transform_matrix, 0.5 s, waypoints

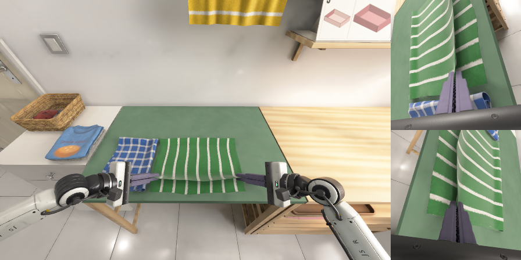R 421 -178 808, 48 58 -67, 82 -1 58, 2. L 422 161 808, 48 -57 -67, -81 0 -58, 2. Base. Head 0 45. Camera 151 0 1341, 71 0 -71, 0 -100 0
right matrix: -0.327 0.817 0.476 0.421 0.818 -0.008 0.575 -0.178 0.474 0.577 -0.665 0.808; gripper: 0.002
left matrix: -0.334 -0.813 0.476 0.422 -0.820 0.002 -0.572 0.161 0.465 -0.582 -0.667 0.808; gripper: 0.002
base: 0.000 0.000 0.000
head: 0.001 0.784

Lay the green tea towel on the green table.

right matrix: -0.325 0.820 0.471 0.419 0.818 -0.006 0.576 -0.178 0.475 0.572 -0.669 0.806; gripper: 0.016
left matrix: -0.331 -0.818 0.470 0.419 -0.818 0.001 -0.575 0.162 0.470 -0.575 -0.670 0.806; gripper: 0.016
